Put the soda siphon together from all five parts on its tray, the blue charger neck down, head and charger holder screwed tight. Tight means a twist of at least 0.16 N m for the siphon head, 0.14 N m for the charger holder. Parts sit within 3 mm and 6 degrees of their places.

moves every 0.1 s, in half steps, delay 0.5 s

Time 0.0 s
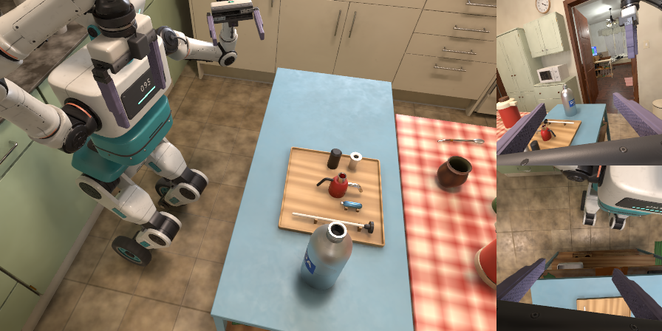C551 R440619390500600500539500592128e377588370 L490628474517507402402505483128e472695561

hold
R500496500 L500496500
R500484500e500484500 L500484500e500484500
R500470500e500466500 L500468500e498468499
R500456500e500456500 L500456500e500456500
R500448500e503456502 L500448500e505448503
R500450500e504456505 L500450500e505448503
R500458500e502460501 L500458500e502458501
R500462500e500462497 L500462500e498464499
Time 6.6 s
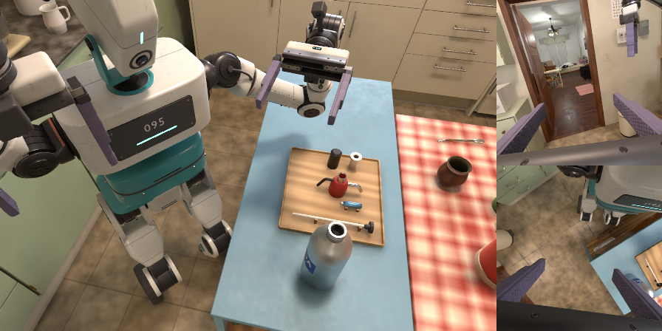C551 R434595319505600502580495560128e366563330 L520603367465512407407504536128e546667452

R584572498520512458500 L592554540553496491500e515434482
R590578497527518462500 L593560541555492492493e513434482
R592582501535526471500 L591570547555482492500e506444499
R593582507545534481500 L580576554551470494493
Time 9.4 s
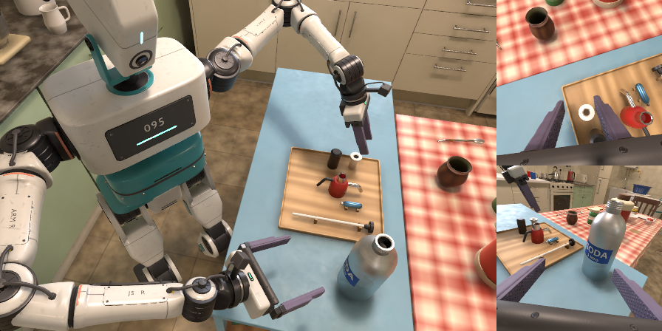C551 R531682326581541542546500411128e405631291 L589688424539591484463500407056e526618499

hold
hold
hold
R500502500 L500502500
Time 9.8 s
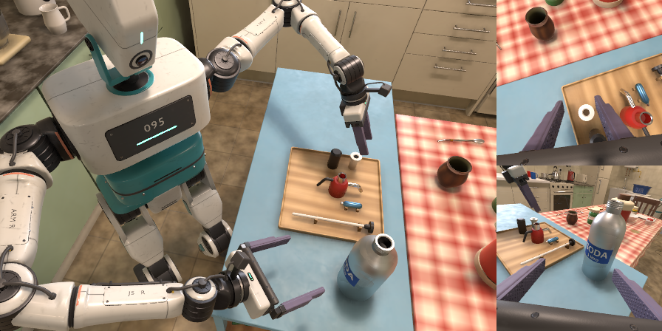C551 R531682326581541542546500411128e405631291 L589688424539591484463500407059e525618499

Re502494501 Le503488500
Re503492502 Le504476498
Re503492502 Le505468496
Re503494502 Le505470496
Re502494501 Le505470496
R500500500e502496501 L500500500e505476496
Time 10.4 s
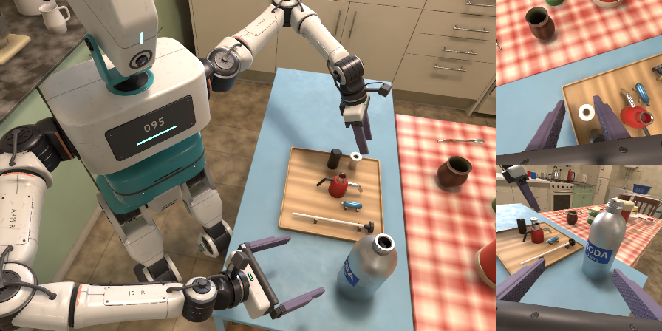C551 R531682326581541542546500411128e405631291 L589688424539591484463500407054e525618499

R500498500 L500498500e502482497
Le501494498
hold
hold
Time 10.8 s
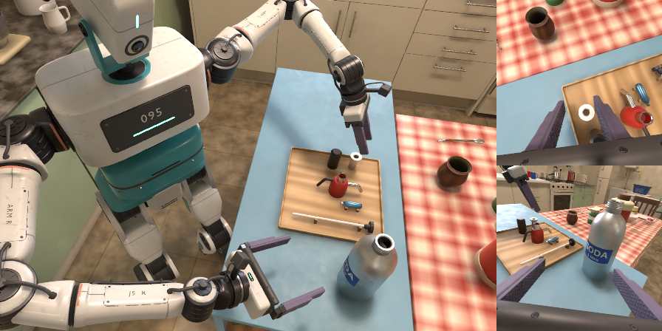C551 R531682326581541542546500411128e406629291 L589688424539591484463500407054e526612498

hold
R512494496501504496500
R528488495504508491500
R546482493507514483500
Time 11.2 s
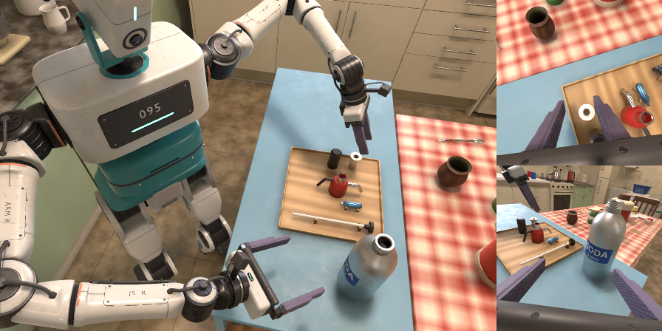C551 R531682326581541542546500411128e406629291 L589688424539591484463500407054e527608498

R559476490509518477500
R564474486510520473500
R562472488510520473500
R547478489509516477500
R532486493506510485500
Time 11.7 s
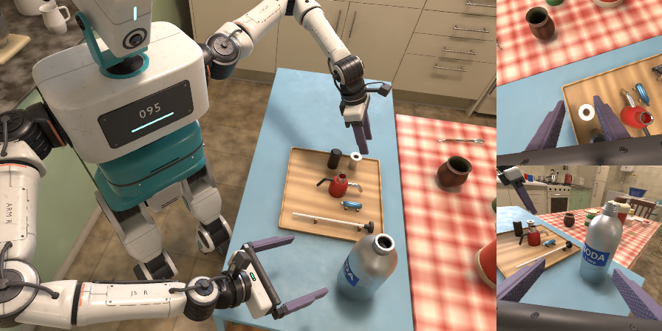C551 R534681326584537540544499410128e407631292 L589688424539591484463500407054e527608498

R516494494503506492500
hold
hold
hold
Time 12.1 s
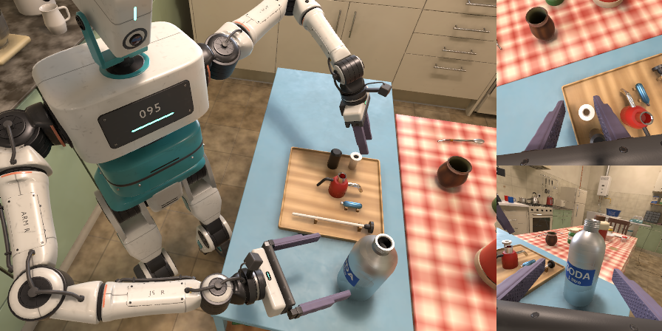C551 R547675324594518530531499405128e410648298 L589688424539591484463500407054e527608498

hold
R510502503 L498504496500502500500
R523508506 L497512490500504500500
R540514513 L495526487502504501500
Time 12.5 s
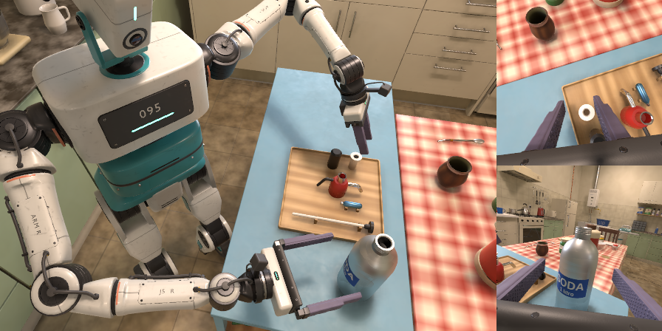C551 R551673323596511526526500404128e412655302 L589688424539591484463500407054e527608498

R553518515 L494538488502504501500
R562520517 L497542493
R564522516 L498540496
R558520514 L500528497
R545516512 L500518500
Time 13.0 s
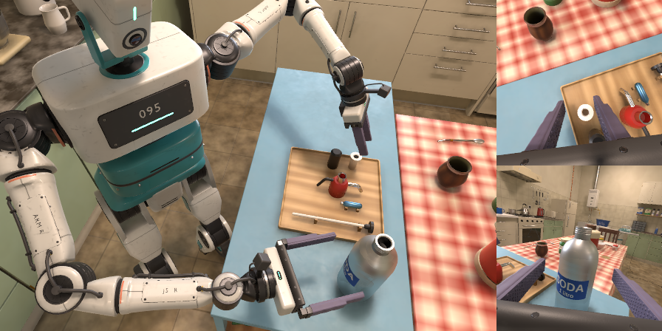C551 R554674323596511526526500404128e415655304 L589689423539591484462500408054e528608498

R529510508
R517506504
hold
hold
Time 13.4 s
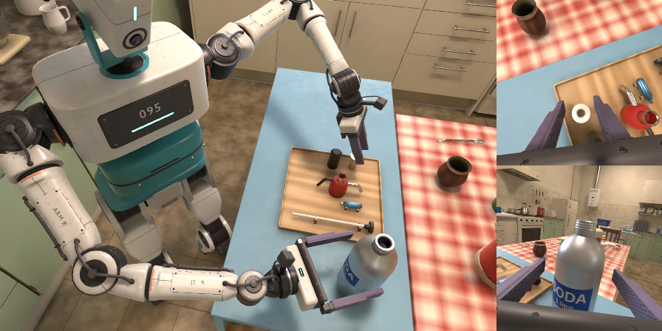C551 R567678327596511527527500404128e428658314 L588697421538591484460500408054e531610495

R500500500
R500500500500500500460 L500500500500500500460
R500500500500500500460 L500500500500500500460
R500500500500500500460 L500500500500500500460
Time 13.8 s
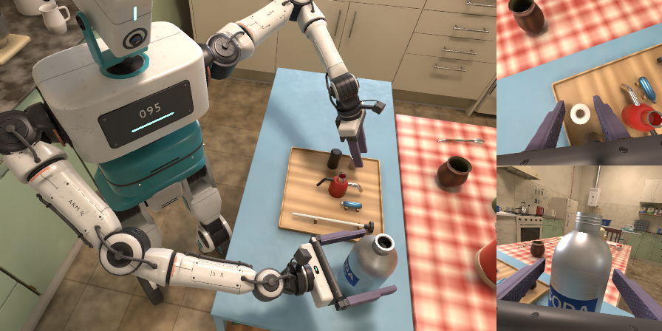C551 R574681329596511526526500404128e437657323 L588700421538591484460500408054e531610495

L500500500500500500460
R500500500500500500460 L500500500500500500490
R500500500500500500460 L500500500500500500490
R500500500500500500490 L500500500500500500490
R500500500500500500490
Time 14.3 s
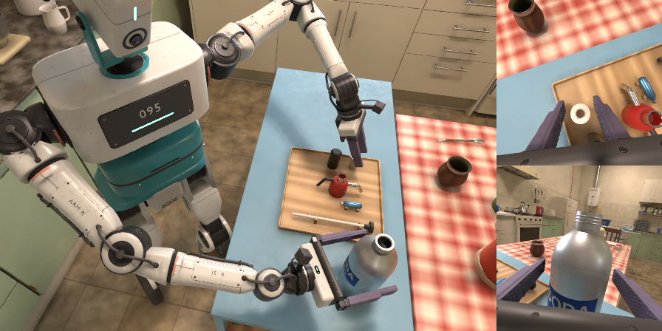C551 R574681329596511526526500404128e437657323 L588700421538591484460500408044e531610495

R500500500500500500490
hold
hold
hold
